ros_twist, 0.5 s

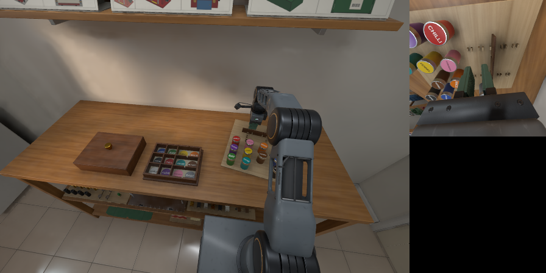R 631 -4 997, 1 0 -100, 99 -10 0, 18. Base. Camera 17 176 1569, 66 8 -75, 13 -99 0

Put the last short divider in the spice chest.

twist: {linear: {x: 0.055, y: -0.093, z: -0.065}, angular: {x: 0.00, y: -0.01, z: -0.18}}
gripper: {position: 0.018}
cmd_vel: {linear: {x: 0.000, y: 0.000}, angular: {z: 0.000}}
